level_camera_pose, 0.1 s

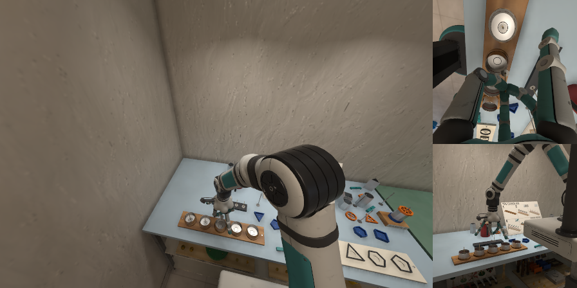R 34 752 403, 1 100 1, 80 -1 59, 0, tips 0 -6 131, 96 -31 143, 6 6 132, -5 5 133, -95 -31 143. Base. Camera 1709, 0 59 81, 100 0 0
R508688351501600501580499559000t500500500i500500500m500500500r500500500l500500500 B500500500

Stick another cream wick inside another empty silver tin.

R506690346500600500585500552000t500505496i504499497m496495495r504496496
